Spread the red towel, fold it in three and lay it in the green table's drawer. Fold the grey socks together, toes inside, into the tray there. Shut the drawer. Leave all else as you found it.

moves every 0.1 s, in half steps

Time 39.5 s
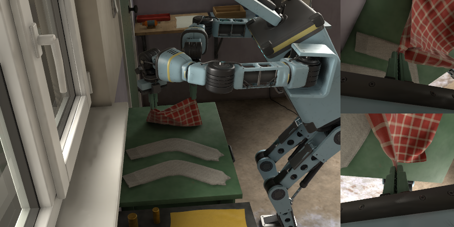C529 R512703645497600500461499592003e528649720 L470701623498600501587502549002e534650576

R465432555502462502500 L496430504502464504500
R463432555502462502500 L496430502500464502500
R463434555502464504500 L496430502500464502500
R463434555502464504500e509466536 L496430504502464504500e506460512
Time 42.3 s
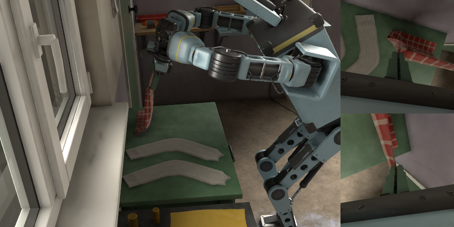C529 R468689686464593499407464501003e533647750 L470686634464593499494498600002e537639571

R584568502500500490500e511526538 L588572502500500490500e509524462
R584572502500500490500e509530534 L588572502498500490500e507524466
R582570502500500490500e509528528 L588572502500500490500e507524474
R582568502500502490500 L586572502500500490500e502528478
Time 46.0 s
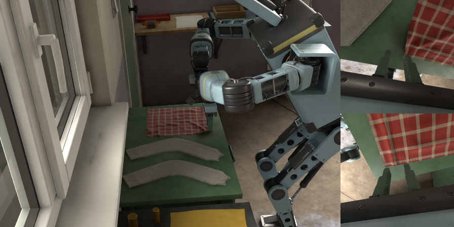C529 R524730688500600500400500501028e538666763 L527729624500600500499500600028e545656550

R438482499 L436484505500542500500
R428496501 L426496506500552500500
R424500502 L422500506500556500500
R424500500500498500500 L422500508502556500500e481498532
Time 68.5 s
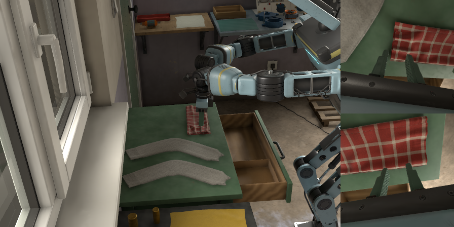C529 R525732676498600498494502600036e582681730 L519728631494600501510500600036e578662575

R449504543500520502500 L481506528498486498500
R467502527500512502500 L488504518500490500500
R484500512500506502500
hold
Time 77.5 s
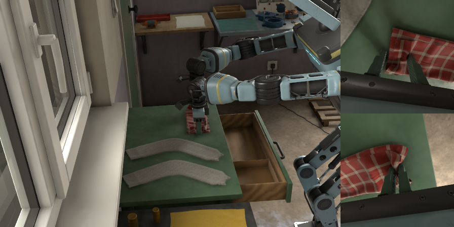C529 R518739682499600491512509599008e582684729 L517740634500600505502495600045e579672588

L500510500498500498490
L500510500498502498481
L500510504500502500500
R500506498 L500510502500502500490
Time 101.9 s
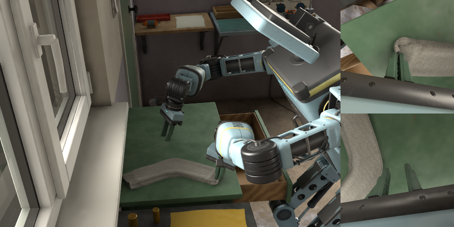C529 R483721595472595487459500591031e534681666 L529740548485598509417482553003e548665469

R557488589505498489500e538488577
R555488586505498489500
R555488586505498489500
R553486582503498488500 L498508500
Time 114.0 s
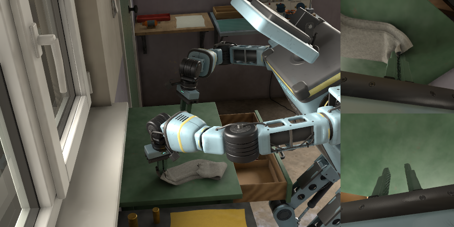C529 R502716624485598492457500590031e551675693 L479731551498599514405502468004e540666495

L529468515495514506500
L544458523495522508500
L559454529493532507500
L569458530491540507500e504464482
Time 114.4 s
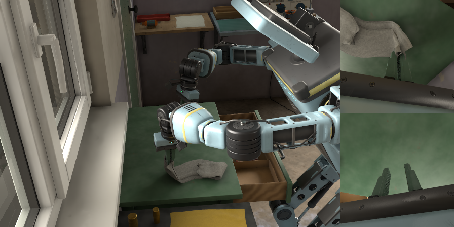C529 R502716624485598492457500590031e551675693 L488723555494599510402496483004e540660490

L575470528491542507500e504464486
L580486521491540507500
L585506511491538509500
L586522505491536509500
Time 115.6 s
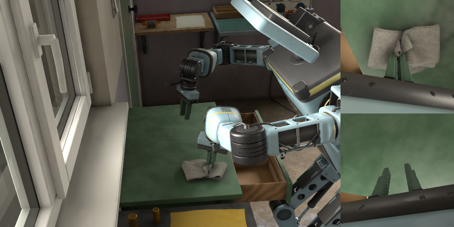C529 R502716624485598492457500590031e551674693 L523734560487599504405486528004e542660483

hold
hold
L502500498
L506502499500500500520
L510502499
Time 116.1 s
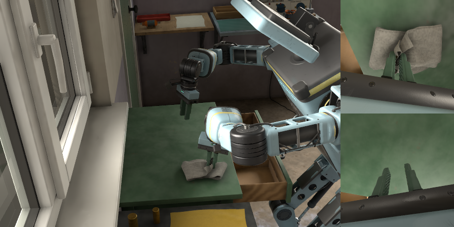C529 R502716624485598492457500590031e551674693 L524735559487599504405486528017e542660483

L512502499
L510502499
L510502499
L518502498
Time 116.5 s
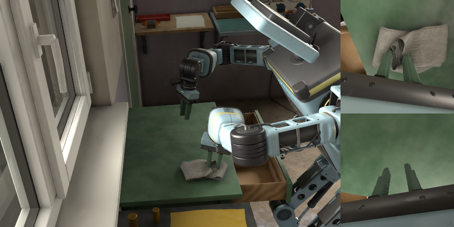C529 R502716624485598492457500590031e551674693 L526735559487599504405486528024e543661483

L528500497
L541498496498502500500e500492496
L547492497498506498536e500488498
L541478494495514493500e500480500
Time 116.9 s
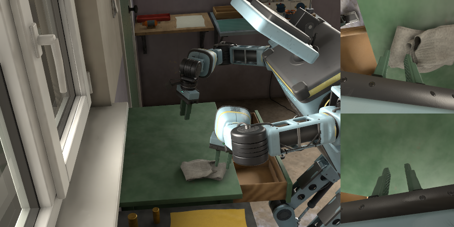C529 R502716624485598492457500590031e551675693 L535734558488599503406488532038e543659482

L529464489491524489540
L512454483487532489540
L496454477487538491540
L482462466490542495531
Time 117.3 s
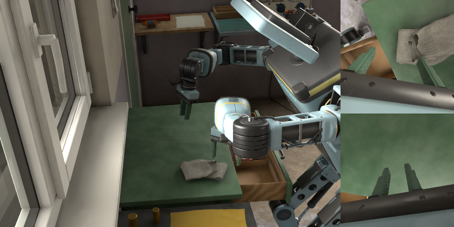C529 R502716624485598492457500590031e551675693 L537724554495600496416498555095e543653481

L471474457492544499500
L463482450494546501500
L457484449496546504500e521480458
L455484449498544504500
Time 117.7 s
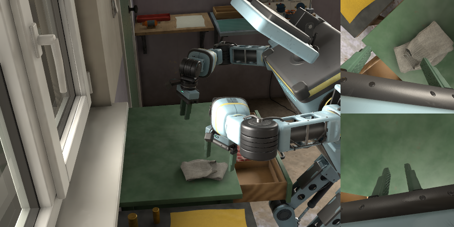C529 R502716624484598492457501590031e551675693 L528720544492600495439499579105e547649473

L457484449498544504500
L461486451498544504500
L463484456497542506500
L471490467498530504500
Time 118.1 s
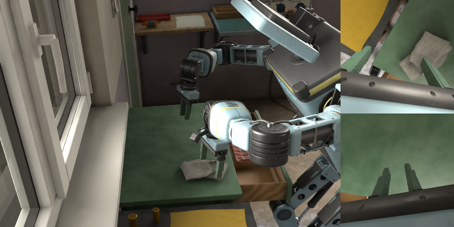C529 R502716624485598492457501590031e551674693 L520717534488599496466499594105e552648464

L480494478498520502500
L491496489498510502500
hold
hold
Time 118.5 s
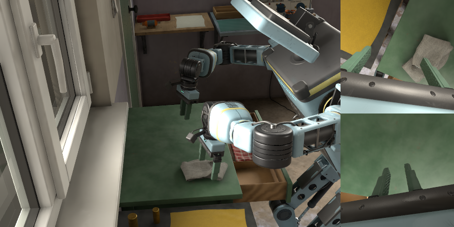C529 R502716624485598492457500590031e551674693 L518716531487599496472500596105e553648462

hold
hold
hold
L500502502
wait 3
B497499499
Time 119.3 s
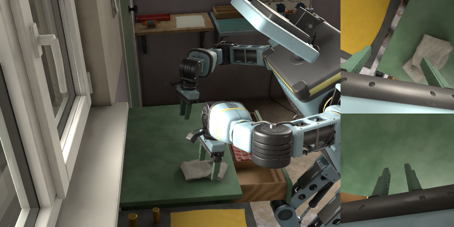C529 R502716624485598492457500590031e551674693 L518717532487599496472500596105e553648463

B488495497
B475491495
B462486492
B452483490
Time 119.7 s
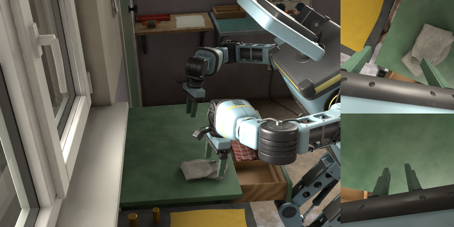C529 R512717630485599492458500591031e562674698 L526717538487599496473500596105e561648468

B445481488
B442479487
B442479487
B446481489
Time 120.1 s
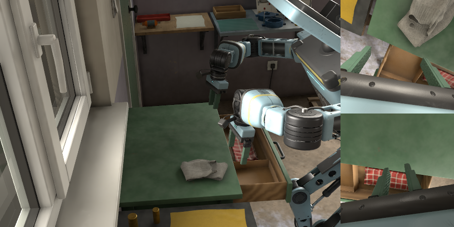C529 R538716646484598493461500592031e590674712 L549717553486599497477500597105e580648482

L500500500 B453484490
B463487492
B474491494
B488495497
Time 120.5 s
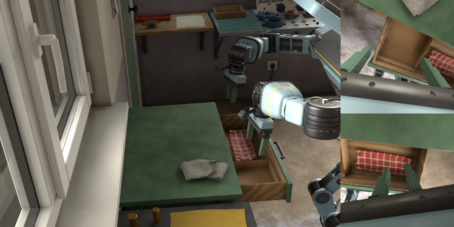C529 R555716656484598493463500593031e610674721 L564716562486599497479500598105e594648491

hold
hold
hold
hold
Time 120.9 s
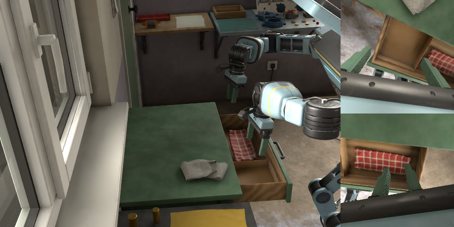C529 R556716657484599493464500593031e611674721 L565717563486599497480500598105e594648492

hold
hold
hold
L486502500500502500505
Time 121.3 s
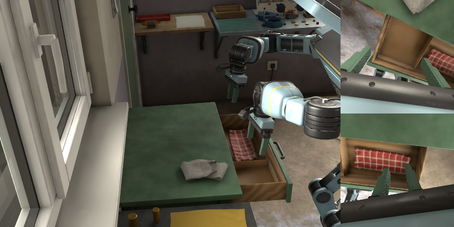C529 R557716657484598493464500593031e611674721 L565717563486599497480500598105e594648492

L468506499500506500500
L442512498500512500500
L418516498500516500500
L404518497500518500500e483518530
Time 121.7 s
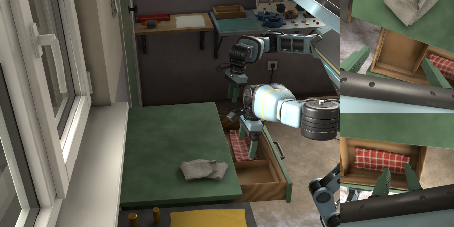C529 R557716657484598493464500593031e611674721 L554719563486599498488500599110e593651494

L400520497500518500500e481518537
L398520497500520502500e481520541
L396520497502520502500e481522547
L400520497502518502500
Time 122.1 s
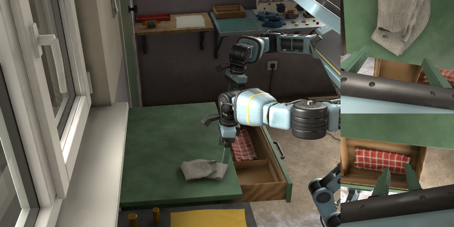C529 R557716657484598493464500593031e611674721 L532723562487599500502500600110e588655504

L410518497500516502500
L434514498500514502500
L456508499500510502500
L478504497
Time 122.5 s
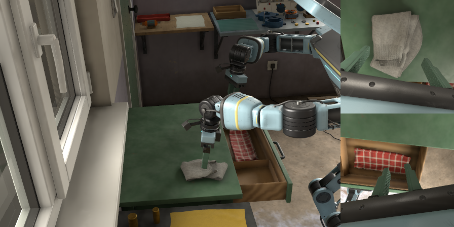C529 R557716657484598493464500593031e611674721 L517726562487599502512500599110e585660514

hold
hold
L500500500
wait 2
L498500500
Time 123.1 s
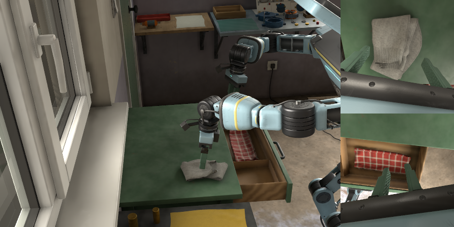C529 R557716657484598493464500593031e611674721 L516726562486599502512500599110e585660515

hold
hold
L500500500
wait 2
L500510498
L502522496
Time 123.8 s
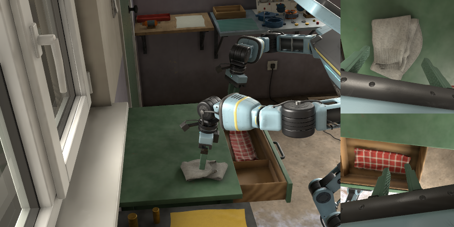C529 R557716657484598493464500593031e611674721 L516728562486599502512500599110e585661515

L504538494502502498500
L504548496
L502548496502502500500e502520498
L502540500502502500500
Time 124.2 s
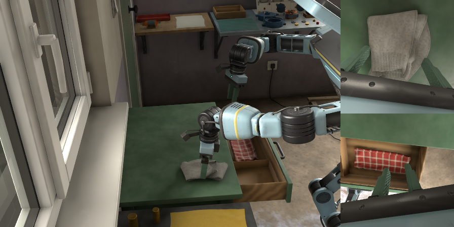C529 R557716657484598493464500593031e611674721 L517737561487599504514498599110e585666514

L500528500
L500518502
hold
L500502502
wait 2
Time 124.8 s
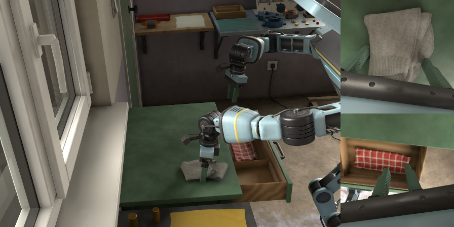C529 R557716657484598493464500593031e611674721 L517740561487599504514498599110e585668515

L500502500500502500482
L500502500500504500465
hold
L500502500500504500460
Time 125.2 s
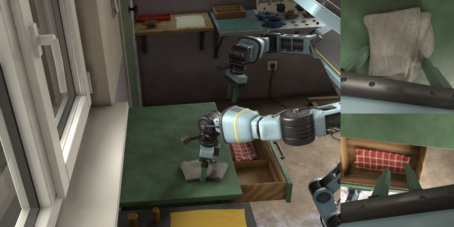C529 R557716657484598493464500593031e611674721 L517740561487599504516498599109e585668515

L500502500500504500460
L500502500500504500460
L500502498498504502460
L500502498498504502490
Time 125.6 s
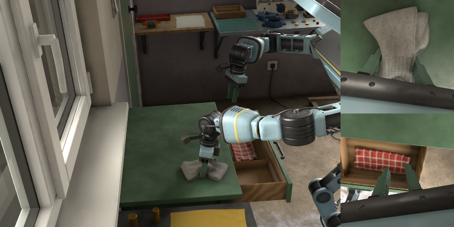C529 R557716657484598493464500593031e611674721 L517740561486599504519498598052e585668515

L498504498498504500490
L498504500500504500490
L500504500500502500490
L500504498498500500490
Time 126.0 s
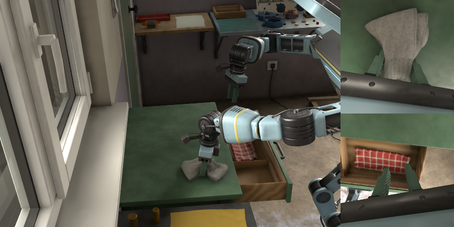C529 R557716657484598493464500593031e611674721 L517740562487599505521498598045e585668515

L500504496498500500490
L500504496498500500490
L500504498500500500490
L500504498500500500490
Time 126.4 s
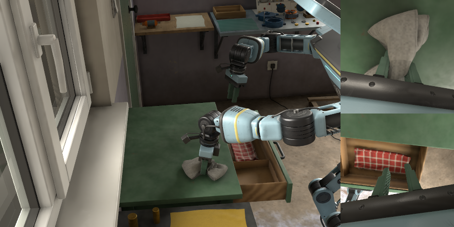C529 R557716657484598493464500593031e611674721 L517740561487599505521498598027e585668515

hold
hold
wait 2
L498494498498500500494
L500482498
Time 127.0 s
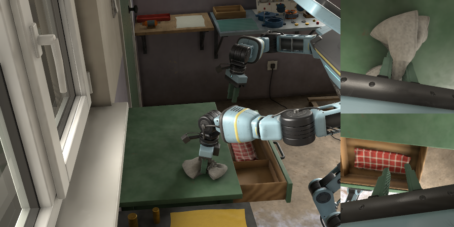C529 R557716657484598493464500593031e611674721 L517739561487599504521499598018e585668515

L510462498500500500491
L524450499500500500491
L532454501500500500503e505464470
L522476501
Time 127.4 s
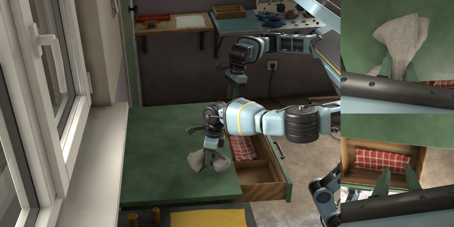C529 R557716657484598493464500593031e611674721 L521731561486599504521499598019e586662509

hold
L500502500500500498497
hold
hold
hold
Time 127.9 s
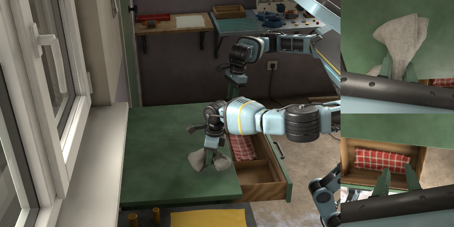C529 R557716657484598493464500593031e611674721 L522730561487599504521499598018e586661509

hold
L500500500500500500496
L500500500500500500509
hold
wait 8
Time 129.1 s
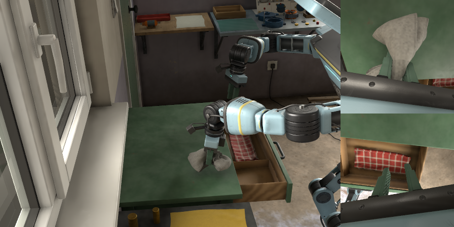C529 R557716657484598493464500593031e611674721 L522730561487599504521499598019e587661509

L514500504
L532500509500498498500
L556498514498496498500
L577498520498494496500
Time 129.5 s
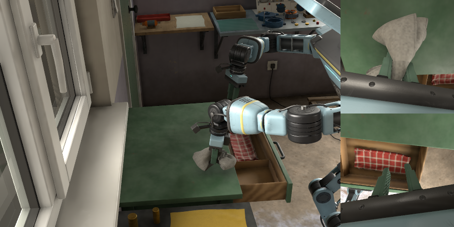C529 R557716657484598493464500593031e611674721 L526730562488599504520499598019e587660506

L591500525498494496500e509484474
L597500527498494494500e509482478
L599504529498494494500
L595512527498494492500
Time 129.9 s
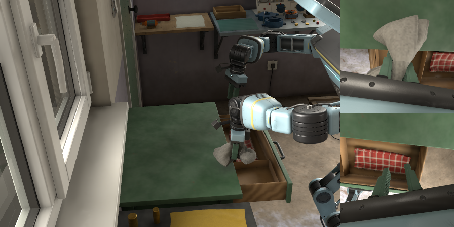C529 R557716657484598493464501593031e611674721 L549730569491600502515499599019e589657501

L581532520498496490500
L566554516498496490500
L544578511498498490500e493536518
L524590507498500492500
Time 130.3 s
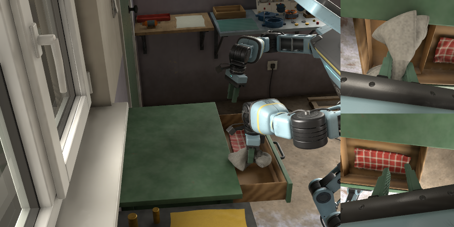C529 R557716657484598493464500593031e611674721 L563741572497600500512500599019e589663502

L508592502
L498588502500500498500
L496574500
L496556500
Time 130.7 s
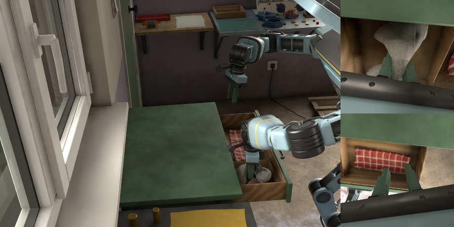C529 R557716657484598493464500593031e611674721 L564760573500600500512500599019e589674506

L498536500e500516510
L500522500
L498510500
hold
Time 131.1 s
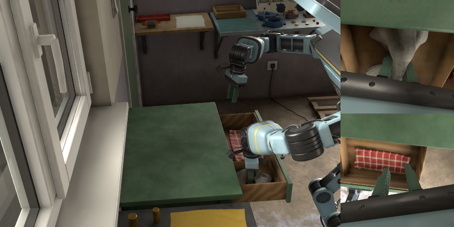C529 R557716657484598493464500593031e611674721 L564765573500600500512500599019e589677507

hold
hold
L500500500500500500540
L500498500500500500540
